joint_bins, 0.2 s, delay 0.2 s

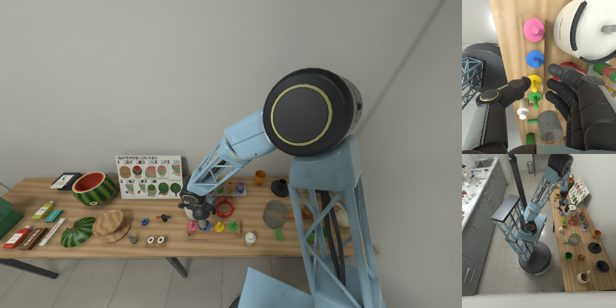R joints -40 31 31 122 -41 35 82, 322 486 185, 13 -2 -99, 94 33 12, 28, tips 0 -27 176, 30 24 178, 0 25 178, -30 25 178. Torso joints 573. Base. Head 22 41. Camera 17 235 932, 70 28 -66, 37 -93 0

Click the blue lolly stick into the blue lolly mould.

127 128 127 129 127 126 128 47 128 128 128 128 128 128 128 128 128 128 128 128 128 128 128 128 128 128
